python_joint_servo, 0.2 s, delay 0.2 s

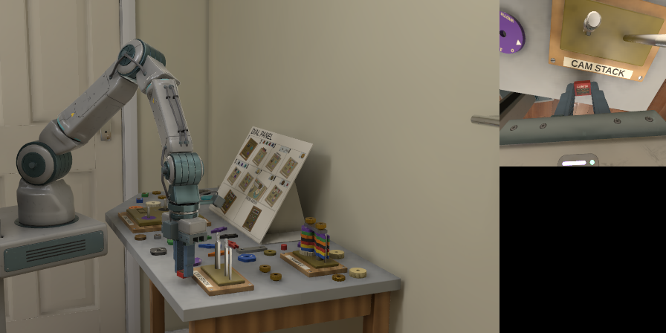R joints 53 43 -38 103 35 47 -106, 135 -507 32, 0 0 -100, -6 -100 0, 25. Torso joints 443. Base. Camera -707 -1624 513, 67 72 -18, 74 -68 1
arm.servo_j([0.933, 0.744, -0.671, 1.802, 0.615, 0.814, -1.855])
arm.gripper.move(0.025)
torso.move(0.443)
base.move(0.000, 0.000, 0.000)

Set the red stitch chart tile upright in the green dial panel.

arm.servo_j([0.665, 0.574, -0.740, 2.011, 0.547, 0.768, -1.626])
arm.gripper.move(0.000)
